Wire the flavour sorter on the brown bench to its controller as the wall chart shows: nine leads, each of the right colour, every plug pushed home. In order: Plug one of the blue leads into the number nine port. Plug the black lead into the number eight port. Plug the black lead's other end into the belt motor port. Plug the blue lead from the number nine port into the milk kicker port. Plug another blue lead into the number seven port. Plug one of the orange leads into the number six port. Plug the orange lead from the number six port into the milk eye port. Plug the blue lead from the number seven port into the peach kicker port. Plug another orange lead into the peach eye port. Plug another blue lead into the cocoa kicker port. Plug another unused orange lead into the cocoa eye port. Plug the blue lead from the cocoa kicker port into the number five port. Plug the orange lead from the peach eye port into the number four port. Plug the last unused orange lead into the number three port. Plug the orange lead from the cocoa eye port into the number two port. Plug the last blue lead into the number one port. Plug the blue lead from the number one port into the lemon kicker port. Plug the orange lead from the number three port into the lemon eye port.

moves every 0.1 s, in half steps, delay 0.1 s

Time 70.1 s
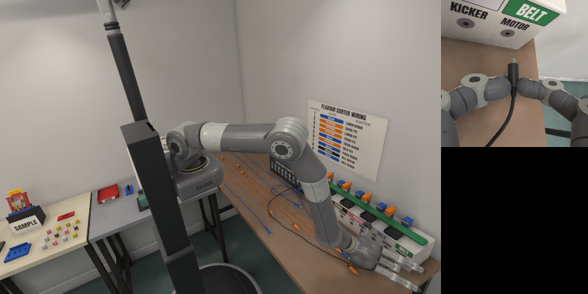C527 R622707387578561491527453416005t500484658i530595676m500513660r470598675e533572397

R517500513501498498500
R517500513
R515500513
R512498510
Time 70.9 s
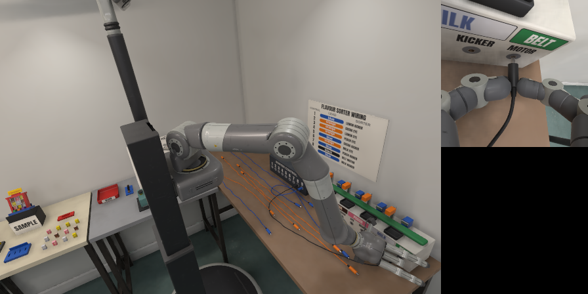C527 R628708391579561492527453416005t500484658i530595676m500513660r470598675e536574400

R501500496508484479500
R500502494509480474500t500507496m500490495r500499500
R499500496510480472500
R501500496510480472500
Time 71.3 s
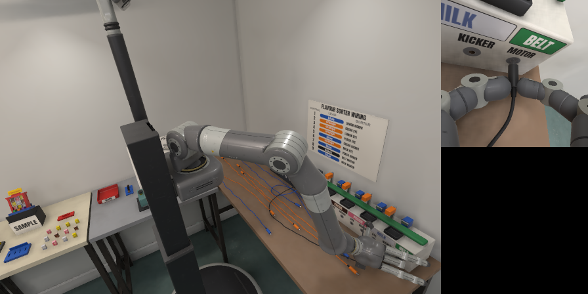C527 R629708391586551502529453417005t500484658i530595676m500513660r470598675e530582390

R501500496509482474500r500498501
R501500498507488483500
R504500501
R505498504
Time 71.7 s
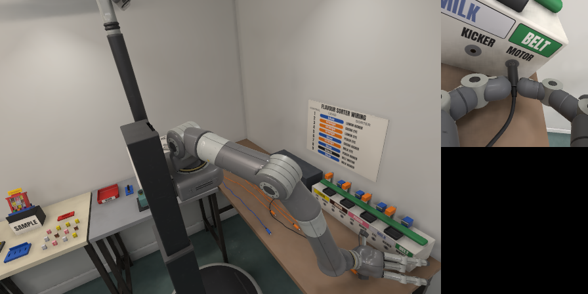C527 R629708391592535515531453417005t500484658i530595676m500513660r470596676e523594383

R507498504
hold
R505500504
hold
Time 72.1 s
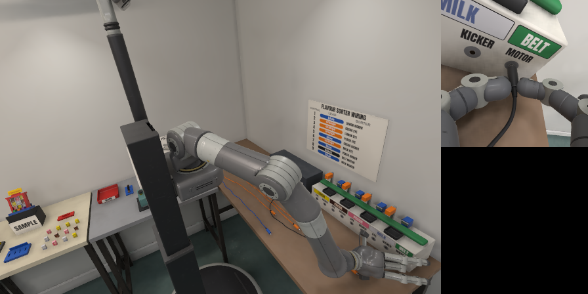C527 R629707391593534516531453417005t500484657i530595676m500513660r470595676e523594383

hold
Rt500506497m500490495
R503500503t500503499m500495498
R501500502t500499500m500500501
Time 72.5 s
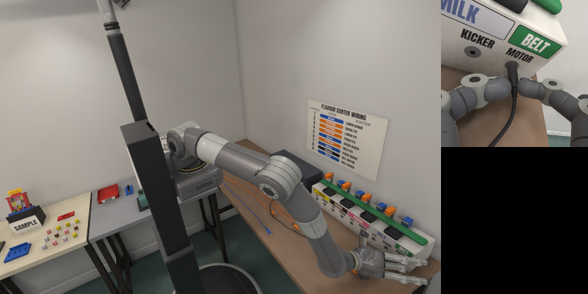C527 R629707391593534516531453417005t500484657i530595676m500513660r470595676e523594383

R500500500t500498500m500502500
R498500499t500497500m500503500
R493502496496504507500t500497500m500504500
R488506490494508515500t500499500i500507497r500507497
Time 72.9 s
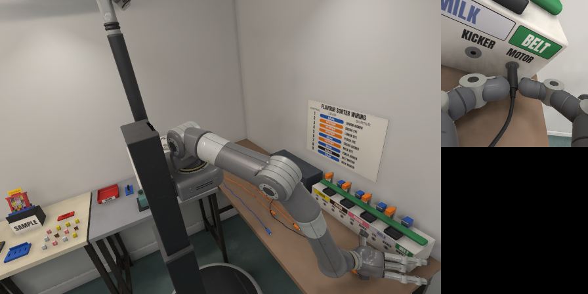C527 R629708391592535515531453417009t500482658i530595676m500515660r470595677e523594383

R488506490493510519500t500499500i500518490r500517491
R490506491493510517500i500518490r500521487
R493504494497506512500i500516490r500517488
Ri500512492r500513490
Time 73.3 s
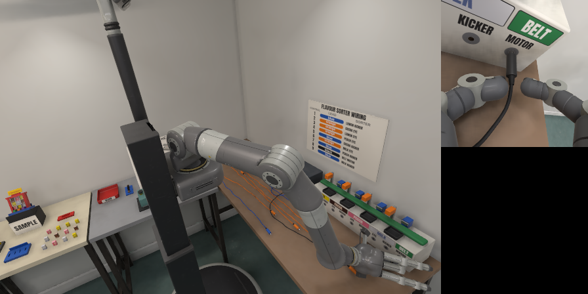C527 R627709389589546507531453418012t500481657i530612667m500517661r470613667e526587385

Ri500510492m500500499r500509493
Rt500504500i500507494m500495499r500506495
Rt500505501
R502498501t500505500m500495500
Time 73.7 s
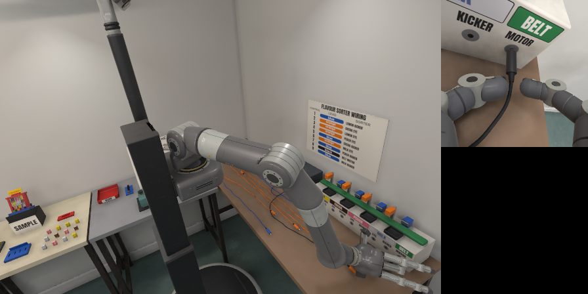C527 R626709388588547507532453417009t500482658i530623658m500515660r470624658e526586385

Rt500504500m500495500
R502500501t500504500m500495500
Rt500504500m500495500
Rt500499500m500499500
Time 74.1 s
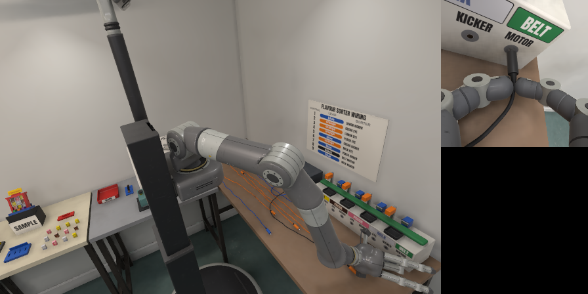C527 R627709388588547507532453417000t500486658i530624657m500510661r470625657e526586385

Rt500502498i500499501m500495497r500499501
Rt500503497i500494505m500493496r500496503
Rt500504498i500493506r500494505
R501498502i500492506r500495504
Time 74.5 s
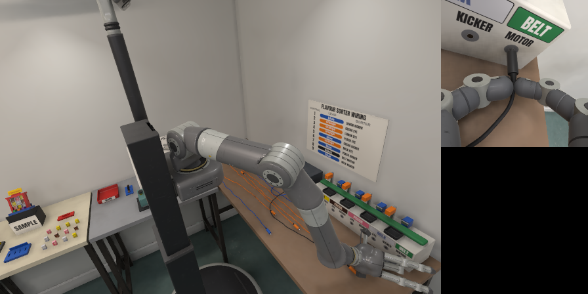C527 R627709388588547507532453417000t500486658i530621660m500509660r470622660e526586385

Rt500504498i500492506r500492506
R505498505t500505498i500492506m500492496r500492506
R508500508i500492505r500492506
R514498510t500506497i500492505m500491495r500492505
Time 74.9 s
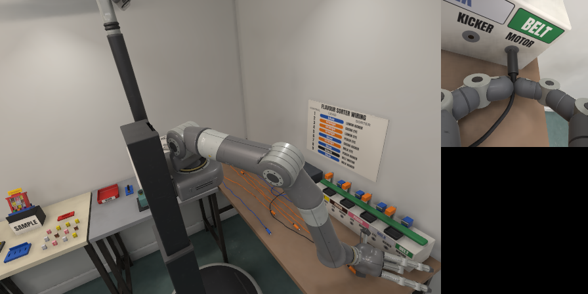C527 R627709389588547507532453417000t500486658i530612667m500509660r470613666e526586386

R520498512i500492505m500490495r500492505
R523498513i500492505r500492505
Ri500492504r500492504
R514498508
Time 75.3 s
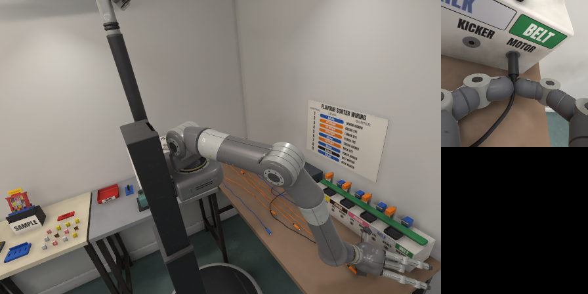C527 R628709390588547507532454417000t500486658i530602673m500510660r470604672e527586387

Ri500496502r500495502
Ri500496502r500495502
R512498508i500497501
R507500504t500503498i500506497m500494497r500505498
R500500500t500498500i500519489m500501499r500520489
R494498498t500495500i500520488m500506500r500521487
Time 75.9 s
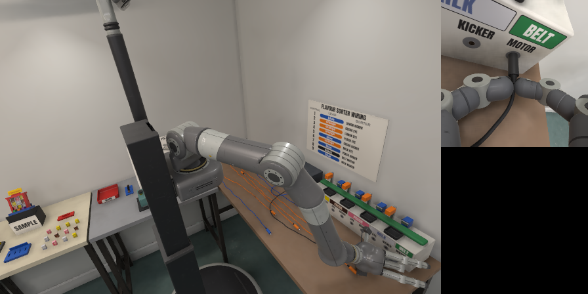C527 R628709390588547507532453417000t500486658i530596675m500510660r470597675e527586387

R490494497t500494501i500516489m500508501r500520486
R485484500500504500500i500513490r500513490
R481472503501510502500t500498500i500510492m500503500
R481470507502520507500
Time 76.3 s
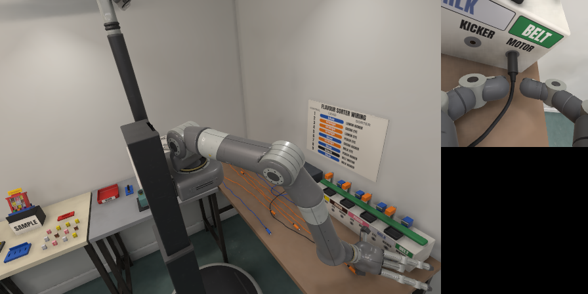C527 R626707390588547506531453417012t500482658i530618662m500517660r470622659e526584386

R483474508504528509500
R484476512503532511500
R484476514505536512500
R481478515506536510500
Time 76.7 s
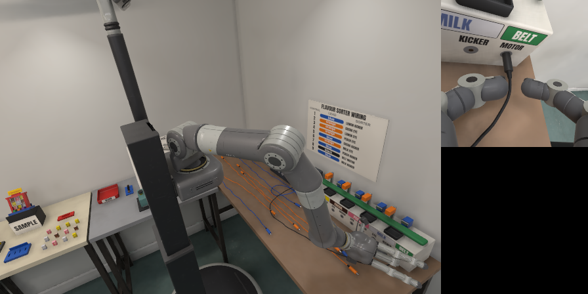C527 R622701391585552491517457411013t500481658i530624657m500517660r470625657e528573389

R479480515506534510500
R479482515507536510500
R479484517508536508500
R478486521508536508500
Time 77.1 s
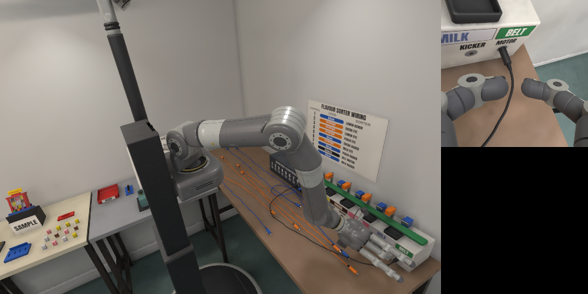C527 R618697394576559473496463407013t500481658i530625657m500517660r470625657e532564398

R476488520509536507500
R477490523509536507500
R475494524507536504500
R476498526507536504500
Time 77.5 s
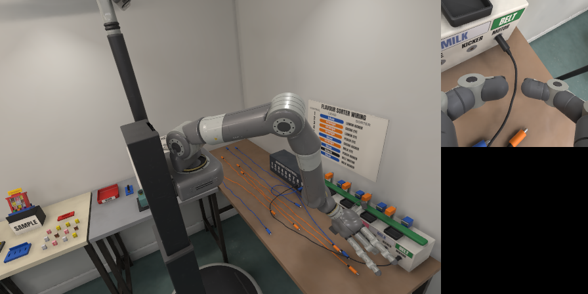C527 R612694398564565459473469409013t500481658i530625657m500517660r470625657e536557408

R476502526510536503500
R476504525508536500500
R476506525506536500500
R475508528506536500500
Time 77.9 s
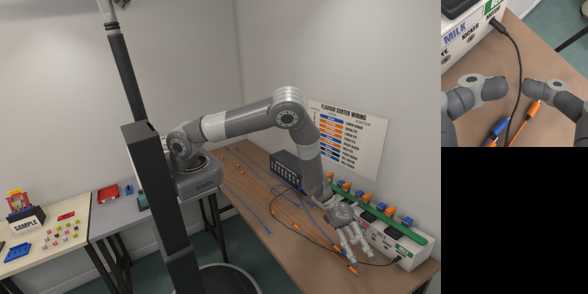C527 R606694403551569448450474417013t500481658i530625657m500517660r470625657e539556416

R477510529506536500500e514514531
R478512527505538497500e514518531
R476514526503538497500e516522533
R477516529503536497500
